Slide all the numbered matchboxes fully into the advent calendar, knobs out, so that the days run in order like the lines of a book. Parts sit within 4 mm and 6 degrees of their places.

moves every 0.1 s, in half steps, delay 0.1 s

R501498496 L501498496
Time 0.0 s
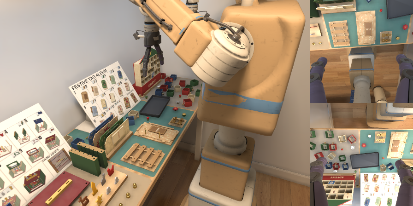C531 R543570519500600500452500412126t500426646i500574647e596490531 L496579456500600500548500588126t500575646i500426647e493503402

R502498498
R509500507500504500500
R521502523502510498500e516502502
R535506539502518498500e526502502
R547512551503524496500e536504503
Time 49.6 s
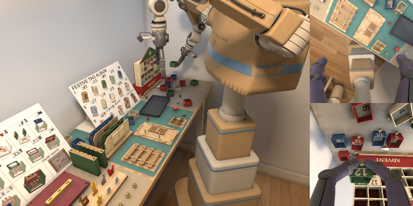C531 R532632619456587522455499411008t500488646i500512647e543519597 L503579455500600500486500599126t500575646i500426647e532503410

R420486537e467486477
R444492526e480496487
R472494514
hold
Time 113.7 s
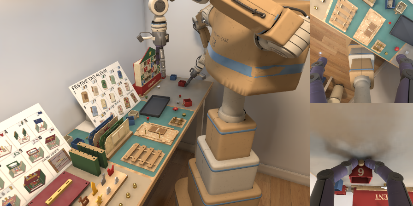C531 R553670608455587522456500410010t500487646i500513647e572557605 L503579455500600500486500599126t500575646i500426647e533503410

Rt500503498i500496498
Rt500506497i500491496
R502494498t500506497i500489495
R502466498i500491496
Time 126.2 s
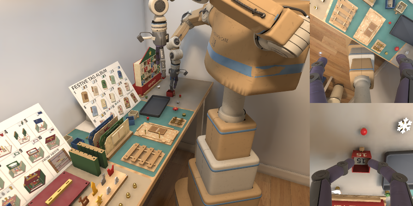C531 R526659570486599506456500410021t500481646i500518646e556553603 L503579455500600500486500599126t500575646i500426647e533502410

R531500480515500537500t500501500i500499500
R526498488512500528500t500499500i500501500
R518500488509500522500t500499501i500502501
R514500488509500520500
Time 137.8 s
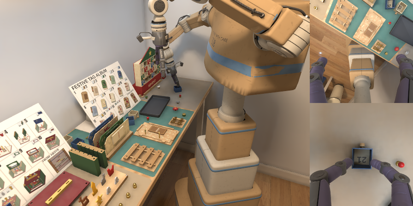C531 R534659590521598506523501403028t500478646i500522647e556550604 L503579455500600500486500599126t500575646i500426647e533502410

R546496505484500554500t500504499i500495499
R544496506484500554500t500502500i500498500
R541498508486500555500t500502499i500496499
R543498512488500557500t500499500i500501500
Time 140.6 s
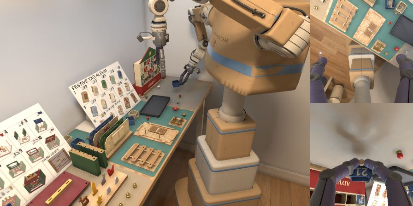C531 R536655590448585497507501400007t500489646i500512646e565543606 L503579455500600500486500599126t500575646i500426647e533502410

R404472480499566510500t500504499i500493498
R400478481498572512500t500503499i500495498
R404480490501558510500
R402484506501536506500
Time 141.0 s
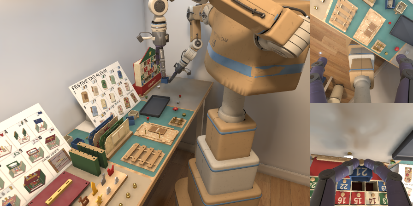C531 R515651588446582521462498407008t500488646i500512647e562546606 L503579455500600500486500599126t500575646i500426647e533503410

R412488519t500504498i500494498
R436492525500504500500t500505498i500493498
R463494521t500506498i500492497
R486496510t500505498i500493497
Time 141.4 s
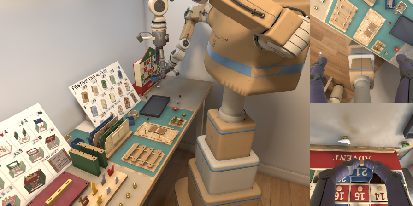C531 R500650593446581524456498410007t500489646i500512647e560547605 L503579456500600500486500599126t500575646i500426647e533502410

R498496502t500503499i500495498
hold
hold
hold
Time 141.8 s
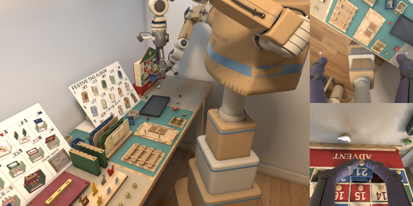C531 R500650593447581524456498410008t500488646i500512647e560547605 L503579455500600500486500599126t500575646i500426647e533502410

R500496500502500500500
R493494503
R487494504502500500500
R487496506
R491496505
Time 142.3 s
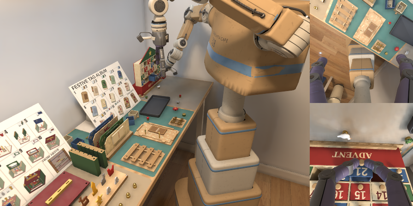C531 R498649593446581525457499410008t500488646i500512647e559547605 L503579455500600500486500599126t500575646i500426647e533502410

hold
R502496498
hold
R500498500
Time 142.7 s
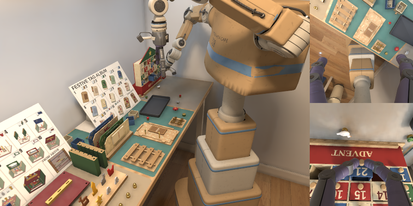C531 R497649594447581525456499410008t500488646i500512647e559547605 L503579455500600500486500599126t500575646i500426647e533502410

R485498508
R467496515
R463496517
R467496515t500503499i500496499
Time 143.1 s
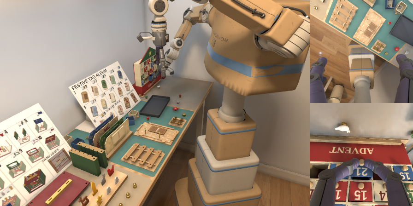C531 R491650597447581525457499410008t500488646i500512647e558549605 L503579455500600500486500599126t500575646i500426647e533502410

R478496511t500501500i500499500
R489496504t500499500i500501500
Rt500497500i500503500
R507496495t500495500i500505500
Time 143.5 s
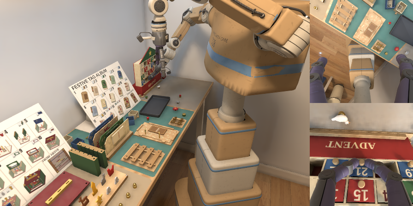C531 R488650599447581525456499410011t500487646i500514647e557550604 L503579455500600500486500599126t500575646i500426647e533502410

R531496480t500493500i500506500
R551498459500496500500i500504500
R536500433501476496500t500485500i500514500
R507500414501456492500t500481500i500519500
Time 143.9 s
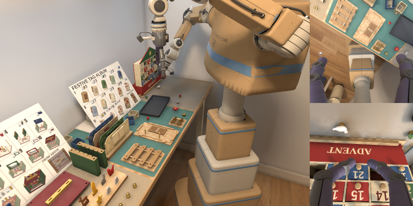C531 R494650591446581522463500407026t500478647i500521647e559549605 L503579455500600500486500599126t500575646i500426647e533502410

R478500402499444490500
R463502397499440490500
R458502399499442490500
R458500399499444490500e460534482
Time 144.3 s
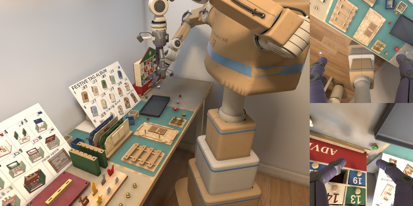C531 R487651567448586497508502400059t500462646i500537647e555554603 L503579455500600500486500599126t500575646i500426647e533502410

R458500399499446490500
R458500401499450492500
R458502399501446490500
R458500401505442491500
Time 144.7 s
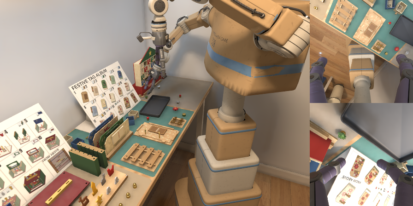C531 R479652548457588481541500409059t500462646i500537647e544563596 L503579455500600500486500599126t500575646i500426647e533502410

R458500403507440491500
R458500401507438493500
R456500399507436493500
R458500399509438493500
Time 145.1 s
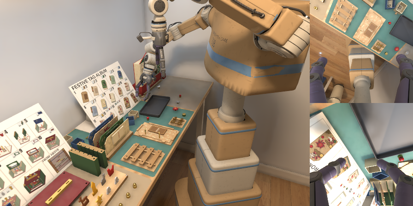C531 R470653527473591470577501436059t500462646i500537647e527569582 L503579455500600500486500599126t500575646i500426647e533502410

R464498412509448493500
R472498431507460495500
R486496459504478499500
R498496486502492500500
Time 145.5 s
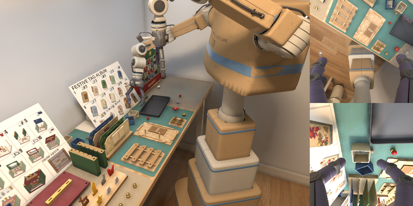C531 R464653513486594468592500462059t500462646i500537647e515569565 L503579455500600500486500599126t500575646i500426647e533502410

hold
hold
R496528487
R489556476502500498500
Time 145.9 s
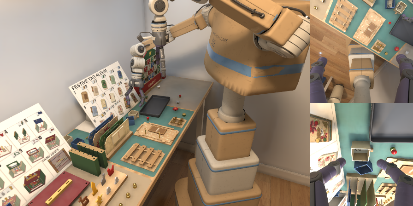C531 R463656512486594468593500462059t500462646i500537647e514570563 L503579456500600500486500599126t500575646i500426647e533502410

R491558476
R496540483t500505500i500495500
R499524492
R501510494t500505500i500495500
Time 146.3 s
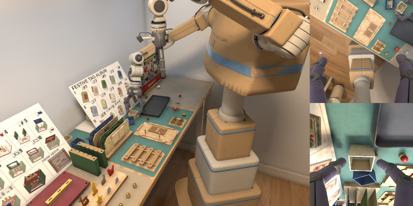C531 R461666509488594468593499462053t500465647i500535647e513574554 L503579455500600500486500599126t500575646i500426647e533502410

R503502496t500506500i500494500
Rt500506500i500494500
R504498499500500500500t500506500i500494500
Rt500501499i500498499
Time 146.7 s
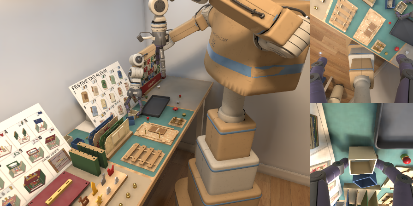C531 R461666508488594468593499462044t500470647i500531647e513574554 L503579455500600500486500599126t500575646i500426647e533502410

Rt500504498i500494498
R504494501t500508498i500489497
R507472507
R510448514
R512440518i500489498
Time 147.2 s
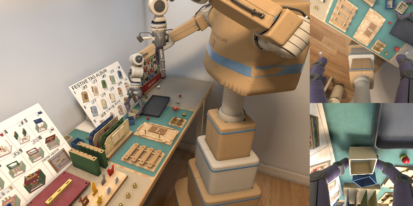C531 R462663510487594468593500462042t500472646i500530646e513572558 L503579455500600500486500599126t500575646i500426647e533502410

R512446518
R521468523
R530486531
R535498534500502500500
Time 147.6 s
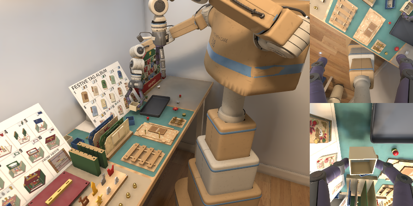C531 R465655514487594469593500462042t500471646i500530647e516569567 L503579455500600500486500599126t500575646i500426647e533502410

R535498534
R535498534
R534500531498500500500
R536500532
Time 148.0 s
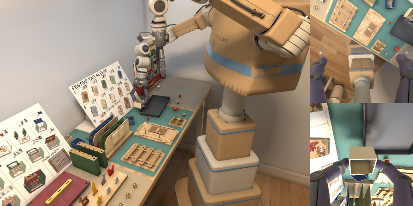C531 R471655522486594469592500461042t500471646i500530647e522569576 L503579456500600500486500599126t500575646i500426647e533502410

R534498531
R534498529500502500500
R534498529
R534498529
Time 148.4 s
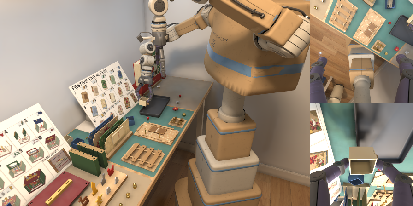C531 R478656528486594468592500460042t500471646i500529647e528568583 L503579455500600500486500599126t500575646i500426647e533502410

R534496529498500500500
R534496529
R534496529
R536498530498502500500
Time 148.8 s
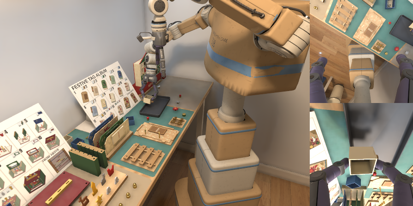C531 R485655535486594468592500460042t500471646i500529647e534566589 L503579455500600500486500599126t500575646i500426647e533502410

R534496531
R534496531
R534494529
R534494529
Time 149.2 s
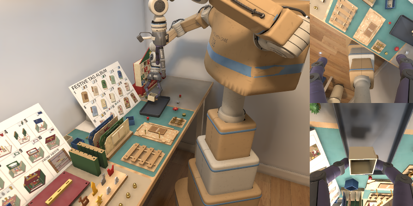C531 R492655542486593467591499459042t500471646i500529647e540563595 L503579455500600500486500599126t500575646i500426647e533502410

R534494531
R534494533
R535494534
R537492534502502500500
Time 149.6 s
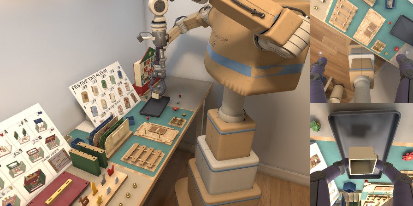C531 R498655549486593467591499459042t500471646i500529647e547558599 L503579455500600500486500599126t500575646i500426647e533502410

R537492536
R537494536
R537498536
R535500536
